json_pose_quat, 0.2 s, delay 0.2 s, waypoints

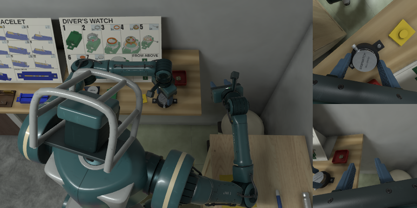R 540 -227 992, 70 44 -57, 53 -85 0, 45. L 462 -22 889, 0 0 -100, 52 85 0, 62. Base. Camera -189 -284 2088, 44 20 -87, 37 -93 -3
{"right": {"position": [0.540, -0.227, 0.992], "rotation": [0.129, -0.852, -0.244, -0.445], "gripper": 0.045}, "left": {"position": [0.462, -0.022, 0.889], "rotation": [0.001, 0.271, 0.963, 0.000], "gripper": 0.062}, "base": [0.000, 0.000, 0.000]}

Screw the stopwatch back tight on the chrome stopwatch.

{"right": {"position": [0.541, -0.227, 0.992]}, "left": {"position": [0.462, -0.022, 0.890], "rotation": [0.001, 0.177, 0.984, 0.000]}}
